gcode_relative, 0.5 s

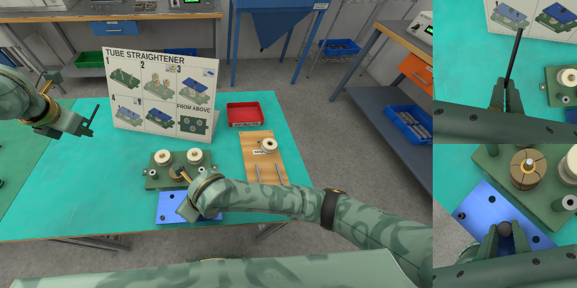R 304 64 42, 24 33 -91, 82 -58 1, 25. L 476 345 179, 37 1 -93, -33 -94 -14, 5. Base. Head -4 54. Camera 136 -5 555, 59 -4 -81, -7 -100 0

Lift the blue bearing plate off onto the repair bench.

T1 G91 G1 X0.1 Y0.2 Z-9.1 A0.0 B0.0 C0.0 S0.3
T2 G91 G1 X0.0 Y0.0 Z0.0 A0.0 B0.0 C0.0 S0.4
